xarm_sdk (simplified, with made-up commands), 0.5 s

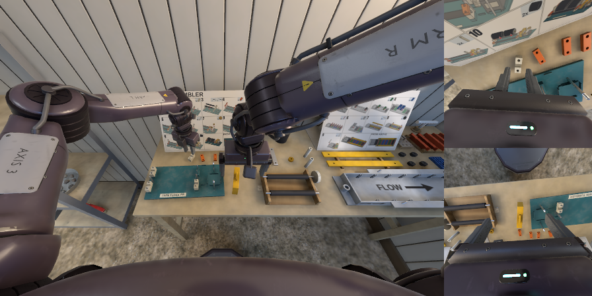R 370 -62 226, 0 0 -100, 0 100 0, 110. L 583 157 66, 0 -1 -100, -39 -92 1, 30. Base. Head 0 50. Camera 134 0 625, 64 0 -77, 0 -100 0
right.set_servo_cartesian([370.3, -62.4, 226.2, -179.9, -0.1, -180.0])
right.set_gripper_position(850)
left.set_servo_cartesian([583.4, 156.9, 66.4, 179.5, 0.0, -23.2])
left.set_gripper_position(235)
base.move(0.0, 0.0, 0.0)
head.move(0.0, 49.9)

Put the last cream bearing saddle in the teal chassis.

right.set_servo_cartesian([370.0, -62.1, 226.3, -179.9, -0.1, -180.0])
left.set_servo_cartesian([583.4, 157.2, 60.4, 179.6, -0.2, -23.1])
base.move(-0.1, -0.2, 0.0)
head.move(0.1, 49.9)
